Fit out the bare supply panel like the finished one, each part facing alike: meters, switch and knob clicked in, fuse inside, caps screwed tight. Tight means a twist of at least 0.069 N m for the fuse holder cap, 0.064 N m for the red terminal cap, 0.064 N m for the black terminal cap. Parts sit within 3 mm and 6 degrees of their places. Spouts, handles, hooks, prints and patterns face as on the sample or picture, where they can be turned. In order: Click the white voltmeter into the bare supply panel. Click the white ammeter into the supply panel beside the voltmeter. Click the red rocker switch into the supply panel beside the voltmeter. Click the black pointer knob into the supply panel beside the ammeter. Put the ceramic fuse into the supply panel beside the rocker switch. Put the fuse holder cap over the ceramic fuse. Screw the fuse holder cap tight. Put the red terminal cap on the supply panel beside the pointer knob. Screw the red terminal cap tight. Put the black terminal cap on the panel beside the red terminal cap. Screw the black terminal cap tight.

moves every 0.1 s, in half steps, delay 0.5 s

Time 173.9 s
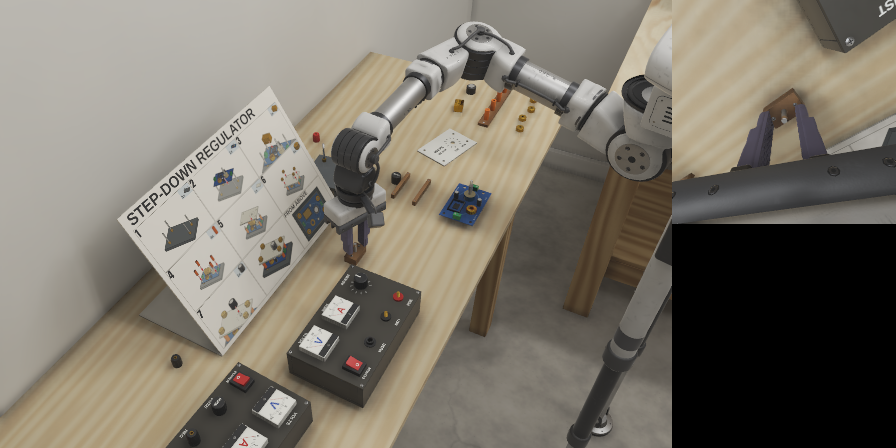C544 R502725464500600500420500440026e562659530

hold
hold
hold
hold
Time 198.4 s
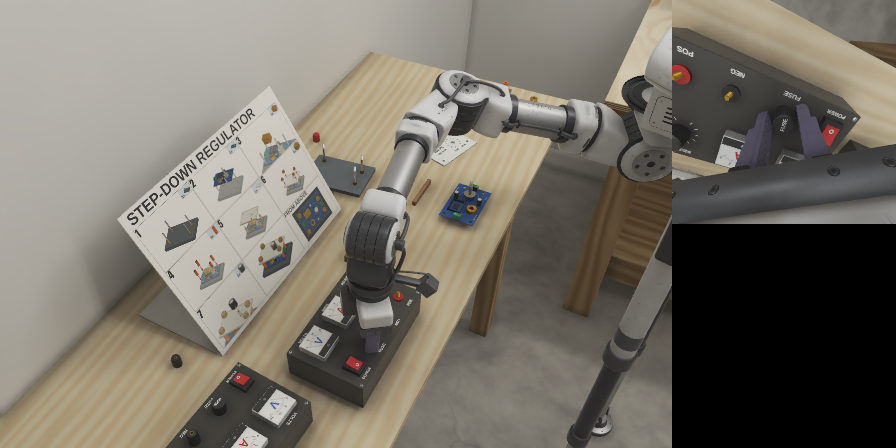C544 R505714401500600500543500410028e546657482

R500500500502384500500
R500500500502384500500
R500500498500384502500
R500500500500384502500
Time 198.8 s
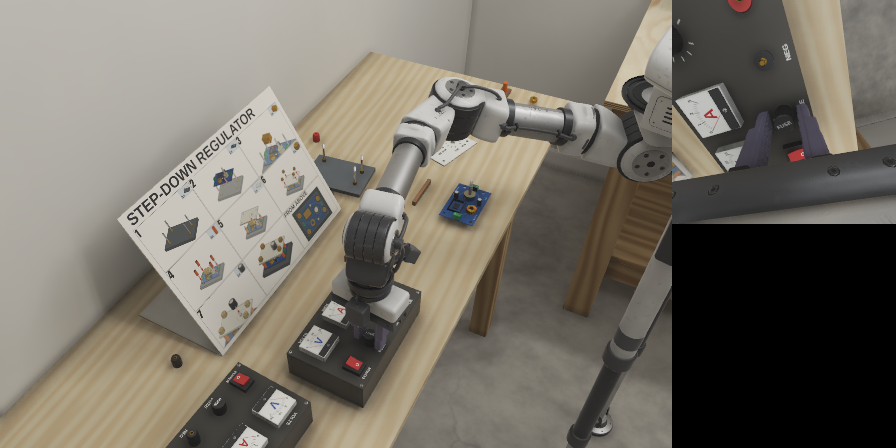C544 R505714401500600500595500470028e545660482

R500500502500384500500
R500500500502384500500
R500500500502384500500
R502500498500384500500
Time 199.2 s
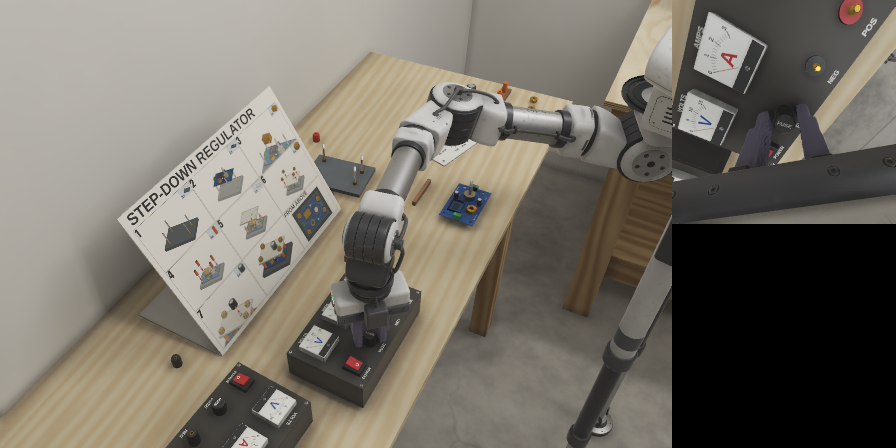C544 R505714401500600500591500542028e544663482

R500500500500392500472
R500502500500432502500
R500500500500474502500
R500500500500496500500
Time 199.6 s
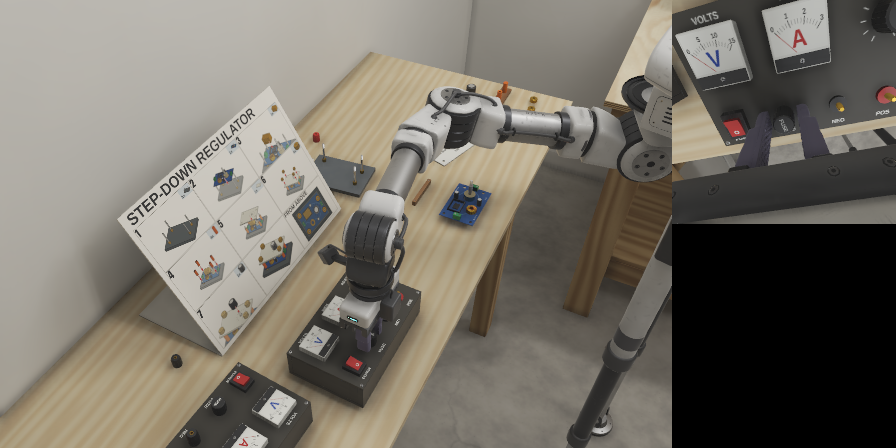C544 R505714401500600500520500598028e544665482

hold
hold
R500500500500508500500
R500500500500548500500
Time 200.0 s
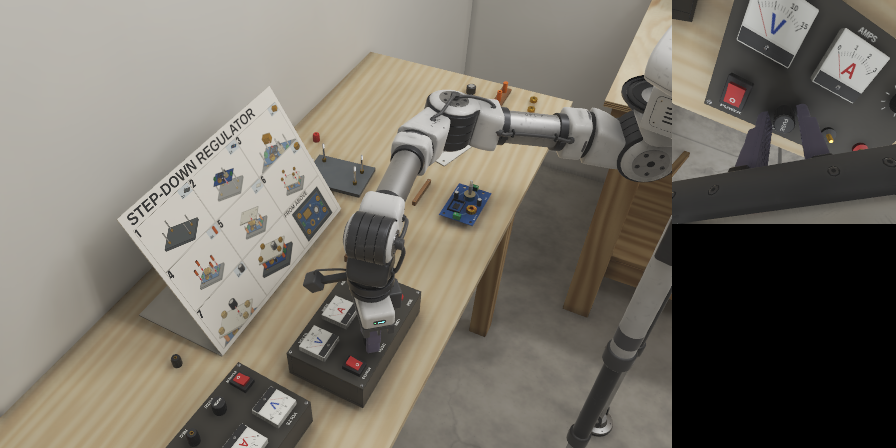C544 R505714401499600500479500598026e544666482

R500500500500594498500
R500500500498618498500
R500500500498622500500
R500500500498622500500
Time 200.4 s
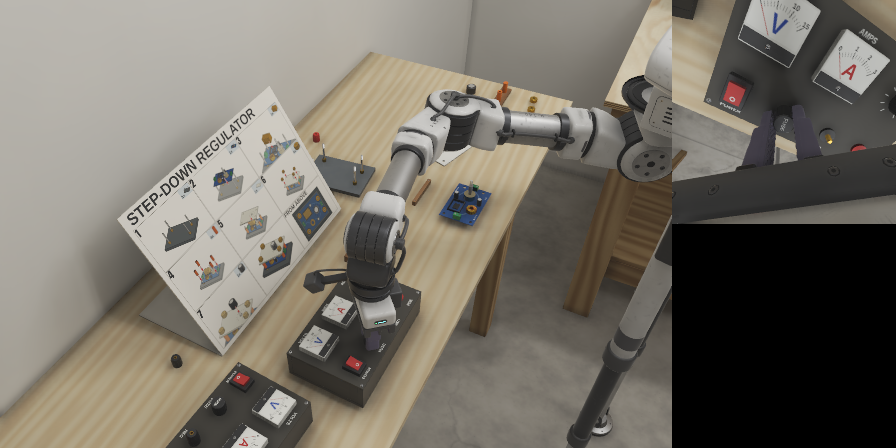C544 R505714402500600500484500599019e544666482

R500500500498622500500
R500500500498622500500
R500500500498622500500
R500500500498622500500e501496504
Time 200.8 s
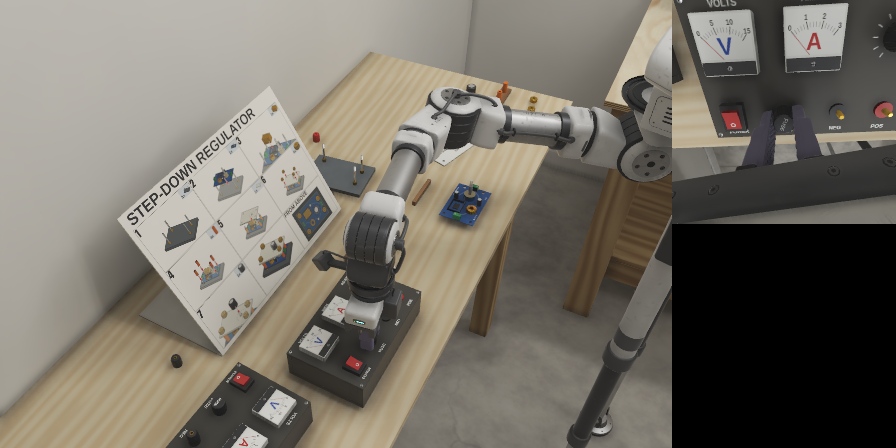C544 R505714402500600501562500578019e544664482

R500500500498622500500
R500500500498622500500
R500500500498622500500
R500500500498622500500
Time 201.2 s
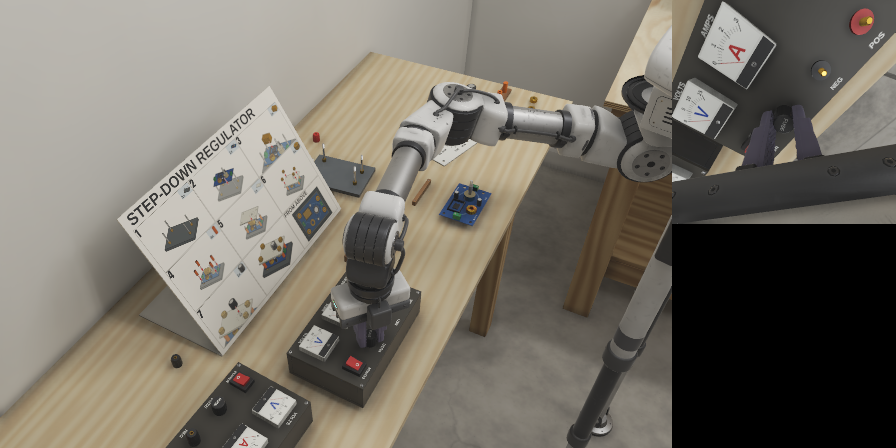C544 R505715402500600501599500513019e545661481

R500500500498624500500
R500500500498624500500
R500500500498622500500
R500500500498622500500
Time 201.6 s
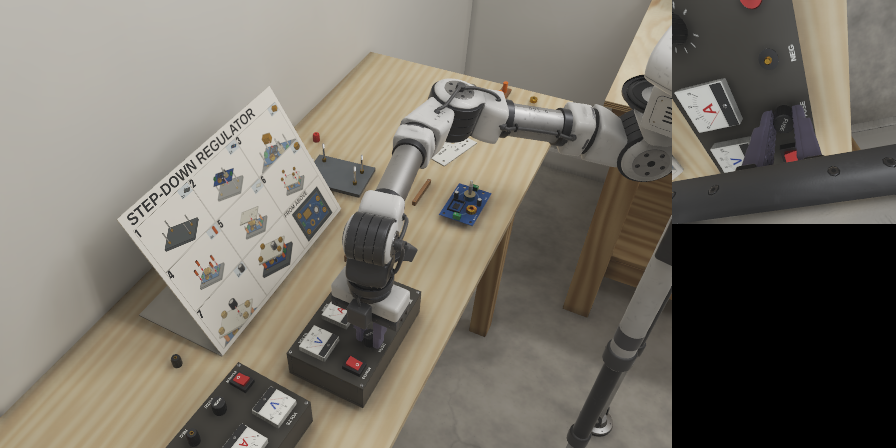C544 R505715402500600500573500432019e545660482

R500500500498622500500
R500500500498622500500
R500500500498622500500
R500500500498622500500
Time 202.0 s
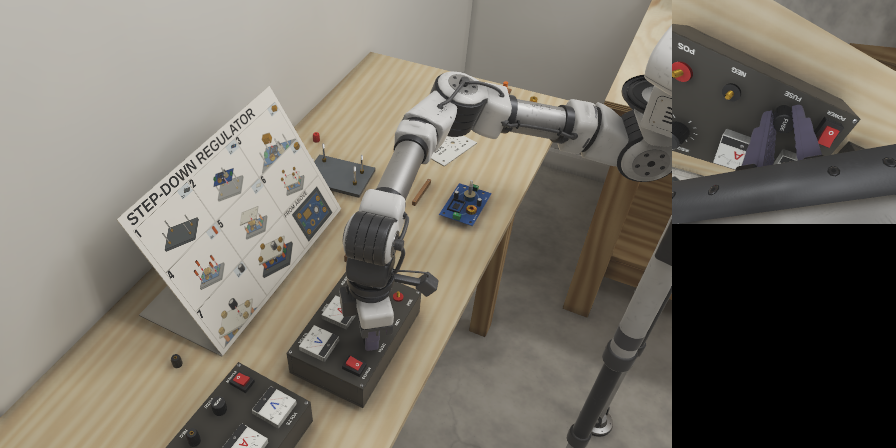C544 R505715402500600500483500402019e546656481

R500500500498618500500
R500500500498592500500
R500500500498560500500
R500500500498530500500
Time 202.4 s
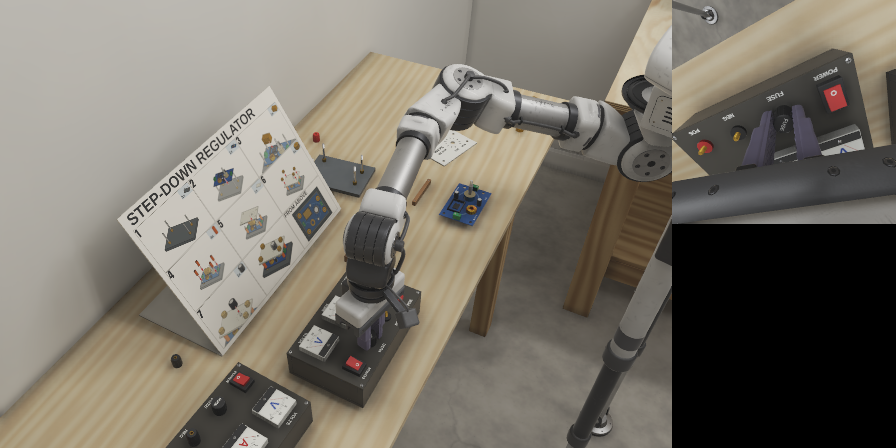C544 R505715402500600501413500451019e547652481

hold
hold
R500500500500502500510
hold
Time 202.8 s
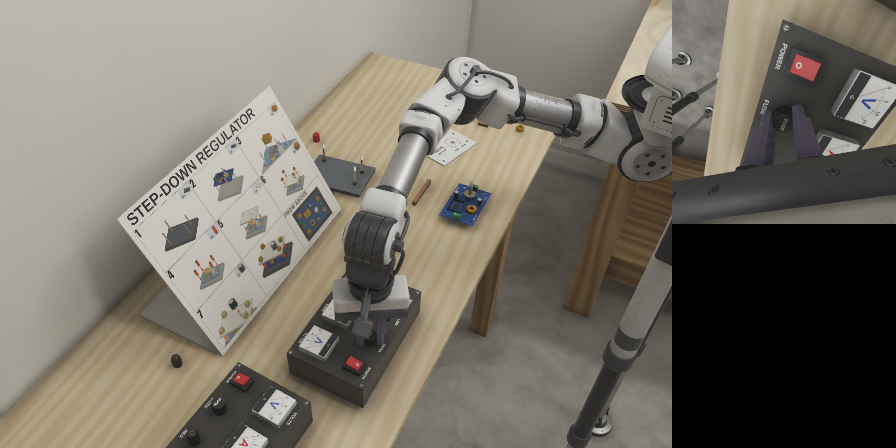C544 R505715401500600500400500503020e548649480

hold
hold
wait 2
R500498500
R500486500
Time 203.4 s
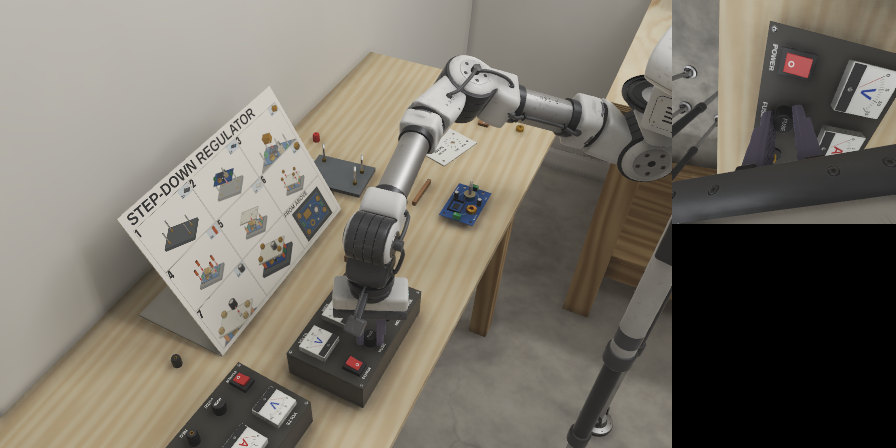C544 R505715401500600500400500507021e548649480

R498472502
R499466513500492500500
R500468529500482500507
R498478560500468500500
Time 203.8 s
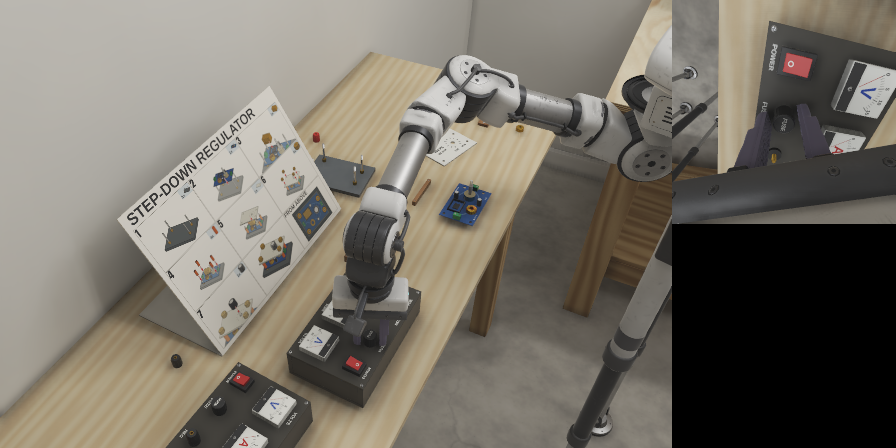C544 R506715401500600500400500508030e548649480

R498486586500458500500e505514583
R495494605500450500500e506526597
R496500609502442500500
R496500609502436500500
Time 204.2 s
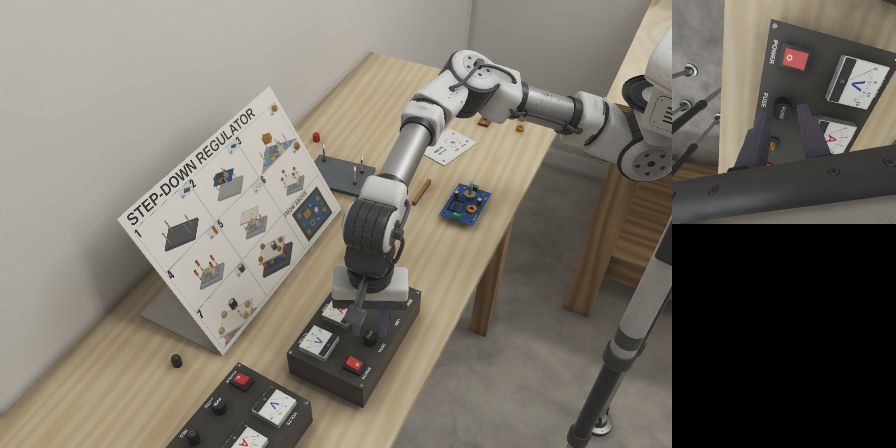C544 R505708406500600500400500499030e549646483

R498500607502432500500
R496500609500426500500
R496502609500422500500
R494500608502418500500
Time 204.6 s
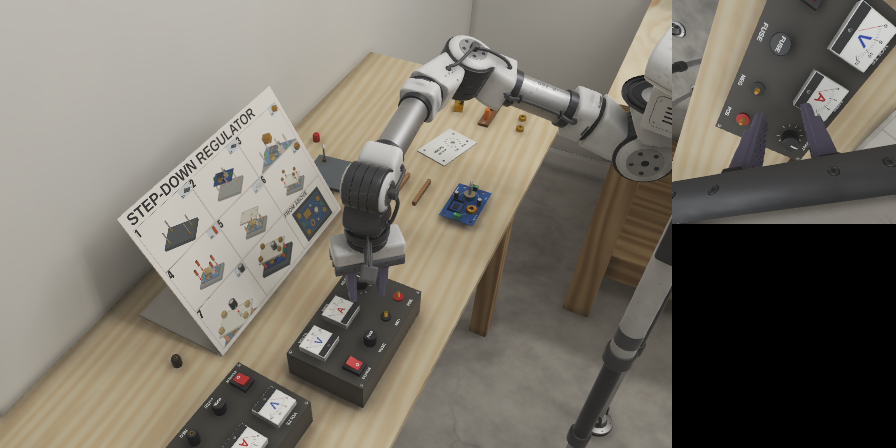C544 R505707424500600500406500467037e551649501

R494500608502414500500
R491500606500412502500
R490502608500410502500
R488500607502408500500e537514551
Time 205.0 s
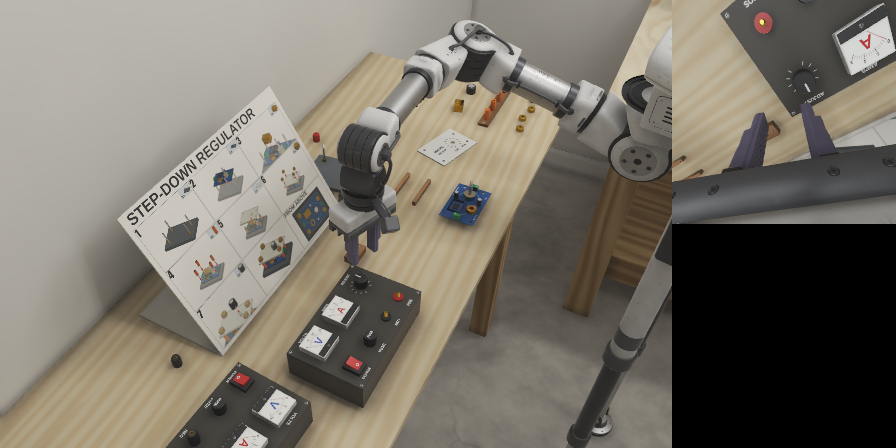C544 R504707447500600499435500424037e558652519

R484500608502406500500
R481500606502406500500
R481500606502406500500
R479500606502406502500
